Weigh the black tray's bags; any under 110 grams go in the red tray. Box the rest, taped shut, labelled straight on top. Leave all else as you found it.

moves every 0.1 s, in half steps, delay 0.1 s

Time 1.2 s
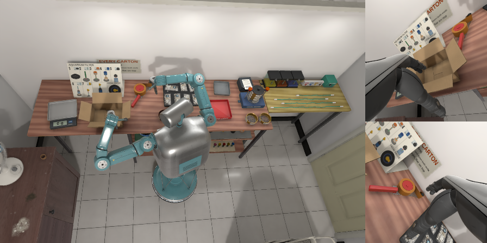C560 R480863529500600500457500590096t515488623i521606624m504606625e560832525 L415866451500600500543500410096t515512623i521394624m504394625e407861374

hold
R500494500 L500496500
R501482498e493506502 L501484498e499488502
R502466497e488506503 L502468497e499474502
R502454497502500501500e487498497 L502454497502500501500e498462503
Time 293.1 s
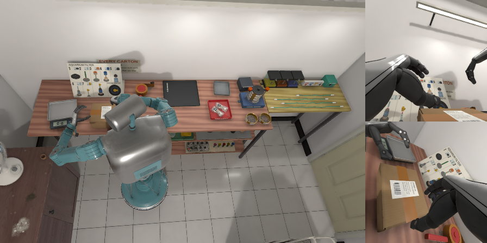C560 R413878489498600499425500567073t515503624i521591625m504591625e495864490 L357886479574519564529578444063t515493625i521415626m504414626e343859380

L479442484i500498500
L478438483
L479440484
L483450486
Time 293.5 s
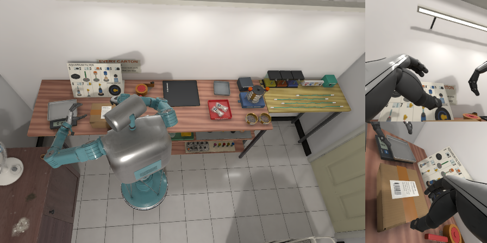C560 R413878489498600499425500567073t515503624i521591625m504591625e495864490 L353874476574519565529578444072t515497625i521410626m505410626e339852373

L487464490
L494482495
hold
hold
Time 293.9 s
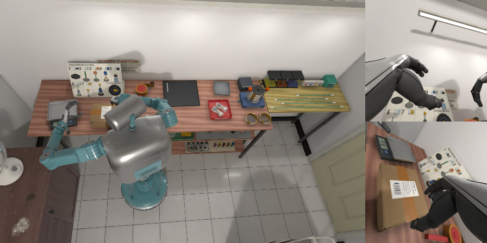C560 R413878489498600499425500567073t515503624i521591625m504591625e495864490 L350866473574519565529578444073t515497625i521409626m505410626e336847370

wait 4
L501500498
hold
hold
hold
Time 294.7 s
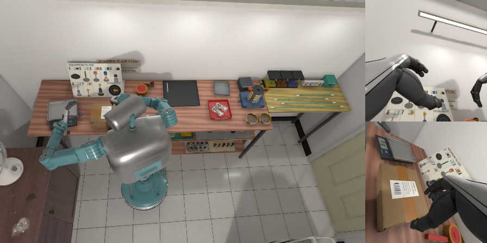C560 R413878489498600499425500567073t515503624i521591625m504591625e495864490 L350866473574519565529578444073t515497625i521409626m505410626e336847369

hold
hold
hold
hold
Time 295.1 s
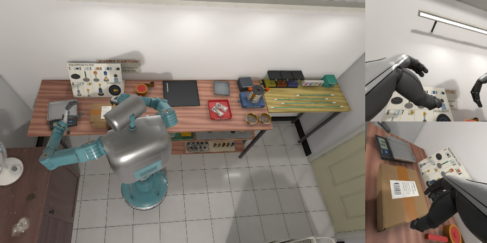C560 R413878489498600499425500567073t515503624i521591625m504591625e495864490 L350866473574519565529578444073t515497625i521409626m505410626e336847369

hold
hold
hold
hold
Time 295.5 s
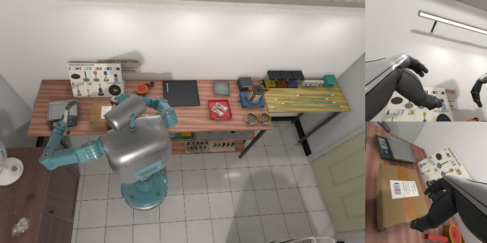C560 R413878489498600499425500567073t515503624i521591625m504591625e495864490 L350866473574519565529578444073t515497625i521409626m505410626e336847369

done
